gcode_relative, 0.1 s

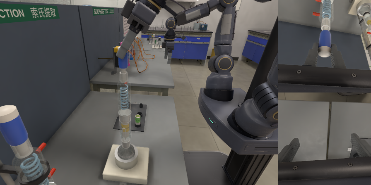R 337 -368 268, 0 0 -100, 0 100 0, 110. L 586 241 462, 51 0 -86, 0 100 0, 25. Camera 548 650 561, -2 -88 -48, -100 1 1

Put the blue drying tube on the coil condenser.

T2 G91 G1 X-0.1 Y0.3 Z-6.1 A0.0 B0.0 C0.0 S19.6
